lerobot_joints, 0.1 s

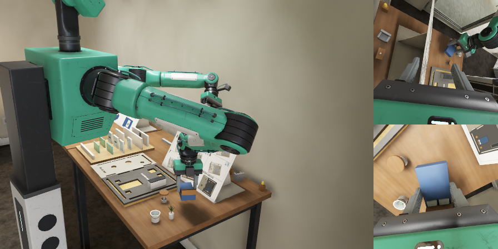R joints 70 66 -110 129 -121 67 12, 361 -299 94, -2 1 -100, 84 -54 -2, 57. L joints 79 -5 -78 43 118 -87 138, 634 -171 302, -47 -52 -71, -86 11 50, 68. Torso joints 766. Base. Camera -410 -1091 757, 65 68 -33, 73 -68 3
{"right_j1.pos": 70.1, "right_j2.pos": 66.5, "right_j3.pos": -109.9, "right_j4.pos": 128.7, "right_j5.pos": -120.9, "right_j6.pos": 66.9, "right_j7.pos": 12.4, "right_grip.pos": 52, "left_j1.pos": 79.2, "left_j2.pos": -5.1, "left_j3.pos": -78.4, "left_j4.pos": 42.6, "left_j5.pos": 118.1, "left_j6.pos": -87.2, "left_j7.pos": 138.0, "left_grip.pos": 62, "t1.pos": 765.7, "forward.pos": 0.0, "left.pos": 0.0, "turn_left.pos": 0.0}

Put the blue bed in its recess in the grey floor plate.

{"right_j1.pos": 69.1, "right_j2.pos": 62.5, "right_j3.pos": -107.2, "right_j4.pos": 131.6, "right_j5.pos": -119.6, "right_j6.pos": 71.1, "right_j7.pos": 26.2, "right_grip.pos": 43, "left_j1.pos": 79.2, "left_j2.pos": -5.2, "left_j3.pos": -78.4, "left_j4.pos": 42.6, "left_j5.pos": 118.1, "left_j6.pos": -87.2, "left_j7.pos": 138.0, "left_grip.pos": 62, "t1.pos": 765.7, "forward.pos": -0.1, "left.pos": 0.0, "turn_left.pos": 0.0}
